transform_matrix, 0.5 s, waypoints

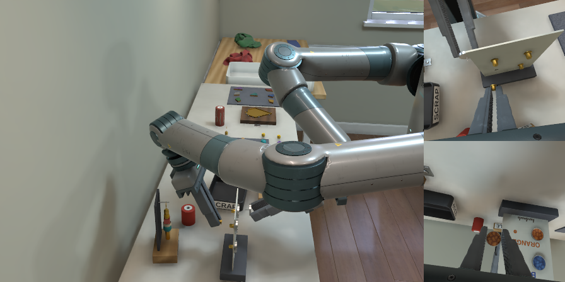R 531 127 93, 83 3 -56, -3 100 0, 28. L 634 166 87, -41 3 -91, 8 100 -1, 8. Base. Camera 557 960 722, 9 -88 -46, -99 -11 1
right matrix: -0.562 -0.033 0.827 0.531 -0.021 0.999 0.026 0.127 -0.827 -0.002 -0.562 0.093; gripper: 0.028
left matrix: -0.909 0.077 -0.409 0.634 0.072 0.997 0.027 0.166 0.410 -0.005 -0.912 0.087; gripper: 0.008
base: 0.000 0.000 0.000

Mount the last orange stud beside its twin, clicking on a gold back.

right matrix: -0.501 0.001 0.866 0.534 -0.002 1.000 -0.003 0.182 -0.866 -0.004 -0.501 0.088; gripper: 0.000
left matrix: -0.857 0.007 -0.515 0.626 0.007 1.000 0.001 0.182 0.515 -0.003 -0.857 0.069; gripper: 0.000
